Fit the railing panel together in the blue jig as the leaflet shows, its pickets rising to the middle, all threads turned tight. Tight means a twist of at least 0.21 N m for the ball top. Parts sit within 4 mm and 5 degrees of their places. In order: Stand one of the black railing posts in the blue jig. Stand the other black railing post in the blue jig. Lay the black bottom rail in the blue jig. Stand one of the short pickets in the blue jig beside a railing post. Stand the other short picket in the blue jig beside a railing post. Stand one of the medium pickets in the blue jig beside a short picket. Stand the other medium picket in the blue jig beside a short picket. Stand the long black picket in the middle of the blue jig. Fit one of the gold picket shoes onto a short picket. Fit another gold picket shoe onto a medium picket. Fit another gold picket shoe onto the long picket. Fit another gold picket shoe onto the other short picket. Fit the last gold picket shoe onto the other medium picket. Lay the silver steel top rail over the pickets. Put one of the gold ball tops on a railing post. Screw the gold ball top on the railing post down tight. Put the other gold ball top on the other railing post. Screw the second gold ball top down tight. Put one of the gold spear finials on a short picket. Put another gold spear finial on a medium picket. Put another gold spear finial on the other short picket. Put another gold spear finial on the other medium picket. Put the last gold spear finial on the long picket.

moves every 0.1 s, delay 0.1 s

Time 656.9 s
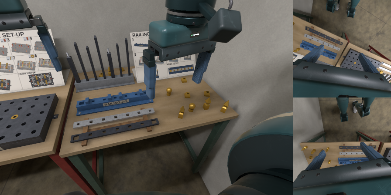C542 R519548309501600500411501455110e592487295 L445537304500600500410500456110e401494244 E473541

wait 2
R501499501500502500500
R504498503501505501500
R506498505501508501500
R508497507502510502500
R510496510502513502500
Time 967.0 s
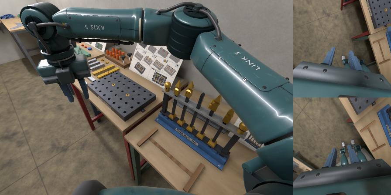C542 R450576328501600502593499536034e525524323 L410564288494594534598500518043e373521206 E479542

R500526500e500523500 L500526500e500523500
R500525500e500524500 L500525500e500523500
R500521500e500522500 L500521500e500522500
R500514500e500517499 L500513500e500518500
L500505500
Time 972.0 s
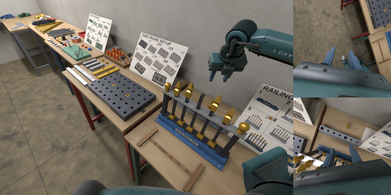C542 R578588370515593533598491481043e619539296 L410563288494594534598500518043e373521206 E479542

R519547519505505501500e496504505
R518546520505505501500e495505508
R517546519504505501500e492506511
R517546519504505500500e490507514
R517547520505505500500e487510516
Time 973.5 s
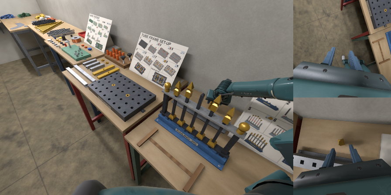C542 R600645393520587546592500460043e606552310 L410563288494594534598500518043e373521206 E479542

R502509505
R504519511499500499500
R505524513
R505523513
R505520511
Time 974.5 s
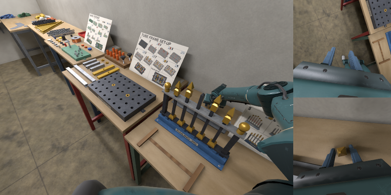C542 R603659401521587545592498460043e593565316 L410563288494594534598500518043e373521206 E479542

hold
R500500500500500500460
R500500500500500500460
R500500500500500500462
hold
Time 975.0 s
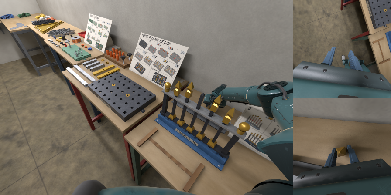C542 R603659401521587545592498460029e593565317 L410563288494594534598500518043e373521206 E479542

hold
hold
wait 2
R500488500
R500475500
R501466500
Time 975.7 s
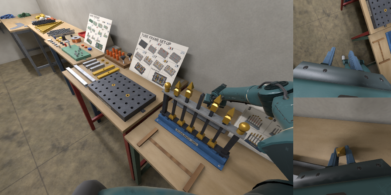C542 R603657400521587545592498461020e594563316 L410563288494594534598500518043e373521206 E479542

R500463500
R500458499500502500500e517473494
R498453497500503500500
R493452491500504500500
R487454485500504500500
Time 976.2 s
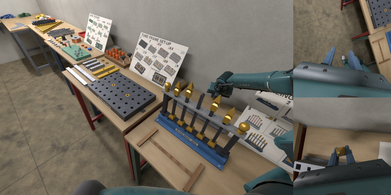C542 R603636400522587545591498458020e604549312 L410563288494594534598500518043e373521206 E479542

R481458479500504500500
R478462475500504500500
R475464473500504500500
R474466472499504501500
R473467471499504501500
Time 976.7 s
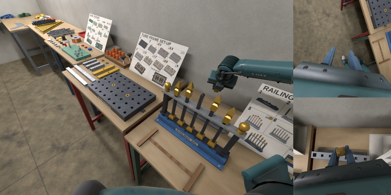C542 R593613389526586544587499452020e614541303 L410563288494594534598500518043e373521206 E479542

R473467471500504500500
R474467471500504500500
R474467471499504500500
R473467471499504500500
R472467471499503500500e497490503
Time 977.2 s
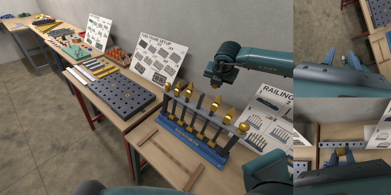C542 R579595373528586542584500445020e618539298 L410563288494594534598500518043e373521206 E479542

R472467471499503500500
R473467471499504500500
R473468471499504500500
R472467471500504500500
R471471470500504500500
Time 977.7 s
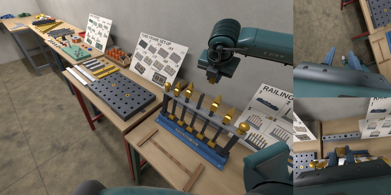C542 R565577357531586541580500439020e615534301 L410563288494594534598500518043e373521206 E479542

R471478469499505500500
R476502474499506500500e484489515
R482525481499506500500e487498513
R490532490e493503508
R496526497499502501500e497506504
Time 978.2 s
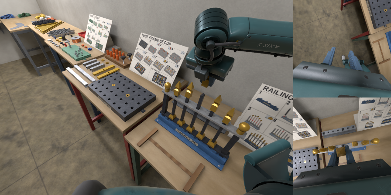C542 R553572343535585538573500432020e608529309 L410563288494594534598500518043e373521206 E479542

R499514499
hold
hold
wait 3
R500499501
hold
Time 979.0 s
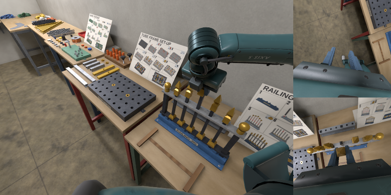C542 R552579342535586537572500431020e607530309 L410563288494594534598500518043e373521206 E479542

hold
hold
R507501508
R513503516
R513508515499501500500
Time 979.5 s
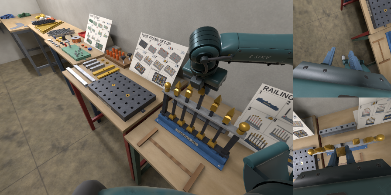C542 R554579345535586537572500431020e608531309 L410563288494594534598500518043e373521206 E479542

R509511510
R504512505
R502513501
R500517500
R500518500
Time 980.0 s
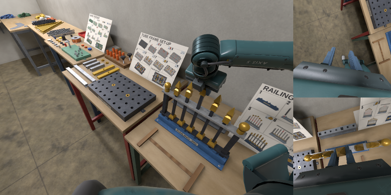C542 R557586349535586536572500430020e610533307 L410563288494594534598500518043e373521206 E479542

R500512500
hold
hold
hold
R500500500500500500514
hold
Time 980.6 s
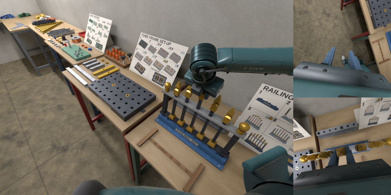C542 R557590349535586536572500430020e610535308 L410563288494594534598500518043e373521206 E479542

hold
hold
R497494497
R493482493
R488472488
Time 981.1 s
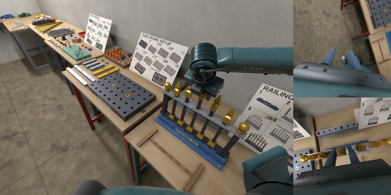C542 R557589348535587536572500430034e609535308 L410563288494594534598500518043e373521206 E479542

R483468483e490483507
R477473477e485481511
R469483469e475476516
R464492464e467467517
R463495463500500500500e460458514
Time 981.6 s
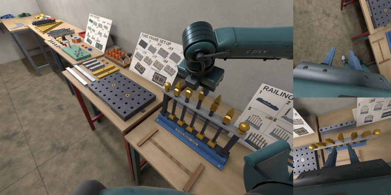C542 R546576337535586536572500430034e602526313 L409563288494594534598500518043e373521206 E479542

R463497463e455456510
R463497463e450458506
R468498468e455466502
R476499476e465478501
R486500485
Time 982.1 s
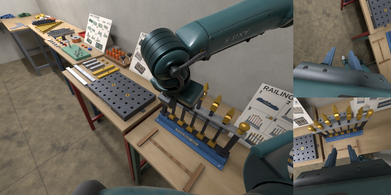C542 R528573318535586537572500430034e578504317 L410563288494594534598500518043e373521206 E479542

R494500494
hold
hold
hold
hold
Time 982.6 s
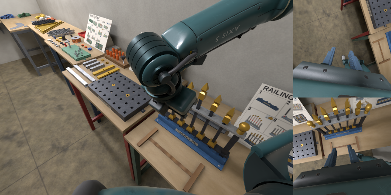C542 R524573314535586536572500430034e572502318 L410563288494594534598500518043e373521206 E479542

hold
hold
hold
hold
hold
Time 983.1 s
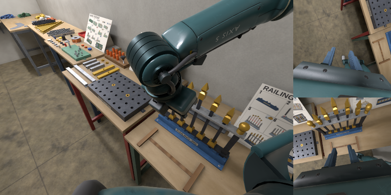C542 R524573314535586536572500430034e572502318 L410563288494594534598500518043e373521206 E479542

done
